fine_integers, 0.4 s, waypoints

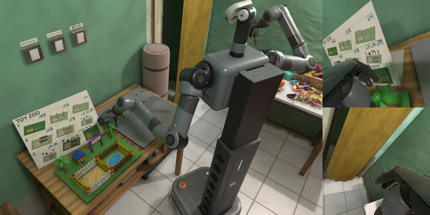R 359 -451 485, 0 -1 -100, 92 -39 0, 96, tips 17 -13 122, 29 106 123, 6 107 125, -18 107 121. L 365 556 136, 3 3 -100, -60 -80 -4, 69, tips 17 -4 124, 27 -89 125, 6 -89 124, -13 -40 66. Base. Camera -659 782 1107, 67 -38 -64, -47 -88 3
35947,-45103,48519,26118,17357,-69,9600,1689,-1271,12194,2906,10597,12349,560,10700,12461,-1797,10679,12108,36482,55562,13587,-29477,9834,-262,6871,1660,-408,12367,2743,-8919,12489,560,-8938,12447,-1312,-4035,6630,0,0,0

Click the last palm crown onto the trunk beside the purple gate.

35943,-45094,48518,26119,17356,-68,9600,1682,-1267,12195,2905,10593,12350,560,10697,12462,-1797,10676,12109,36440,55576,15661,-29476,9834,-263,6957,1669,-354,12363,2758,-8940,12482,560,-8977,12446,-1334,-4051,6595,1,17,-2
